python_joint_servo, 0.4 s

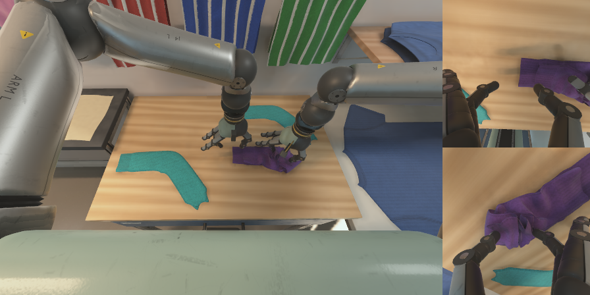R joints 108 50 -120 124 -67 0 106, 441 -232 847, 4 5 -100, 58 81 7, 56, tips 0 -37 145, 23 98 133, 0 36 147, -23 101 131. L joints 106 4 -111 99 -68 13 -86, 462 -37 875, 0 0 -100, -2 -100 0, 60, tips 0 40 145, 23 -100 131, 0 -38 146, -23 -100 131. Torso joints 677. Base. Head 0 57. Camera 125 -2 1389, 54 0 -84, 0 -100 0
right.servo_j([1.891, 0.877, -2.100, 2.160, -1.163, -0.008, 1.852])
right.gripper.move(0.056)
right.move_thumb(0.000, -0.037, 0.145)
right.move_index(0.023, 0.098, 0.133)
right.move_middle(0.000, 0.036, 0.147)
right.move_ring(-0.023, 0.101, 0.131)
left.servo_j([1.857, 0.063, -1.933, 1.721, -1.192, 0.232, -1.507])
left.gripper.move(0.060)
left.move_thumb(0.000, 0.040, 0.145)
left.move_index(0.023, -0.100, 0.131)
left.move_middle(0.000, -0.038, 0.146)
left.move_ring(-0.023, -0.100, 0.131)
torso.move(0.677)
base.move(0.000, 0.000, 0.000)
head.move(0.001, 1.002)

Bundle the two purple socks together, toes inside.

right.servo_j([1.907, 0.882, -2.089, 2.168, -1.178, 0.010, 1.858])
right.move_index(0.023, 0.102, 0.129)
right.move_ring(-0.023, 0.104, 0.128)
left.gripper.move(0.061)
left.move_index(0.023, -0.103, 0.129)
left.move_ring(-0.023, -0.103, 0.128)
head.move(0.001, 1.000)
